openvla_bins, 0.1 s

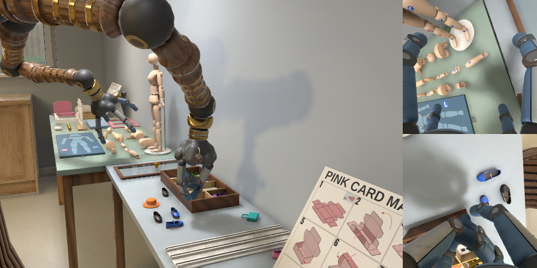R -32 189 1165, -12 98 18, -75 -21 63, 0, tips 0 35 114, 13 0 179, 0 -8 139, -12 0 179. L -386 -46 1762, 38 66 64, 70 24 -67, 195, tips 0 110 179, 110 0 179, 0 -110 179, -110 0 179. Base. Camera 500, 0 -98 -21

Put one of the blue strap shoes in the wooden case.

122 129 120 129 97 129 0 128 128 128 128 128 128 128 128 128 128 128 128 128 128 128 128 128 128 255 128 128 128 128 128 128 128 128 128 128 128 128 128 128 128
